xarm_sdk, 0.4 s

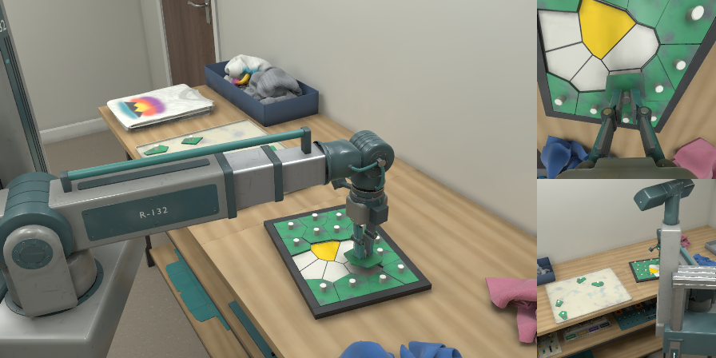R 614 197 59, 0 0 -100, 83 56 0, 12. Base. Camera 452 -683 743, -3 87 -50, 100 2 -3
arm.set_servo_cartesian([613.8, 196.9, 58.8, -180.0, 0.1, 123.7])
arm.set_gripper_position(104)
base.move(0.0, 0.0, 0.0)

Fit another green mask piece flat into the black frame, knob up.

arm.set_servo_cartesian([612.3, 197.4, 51.7, -180.0, 0.2, 123.9])
arm.set_gripper_position(0)
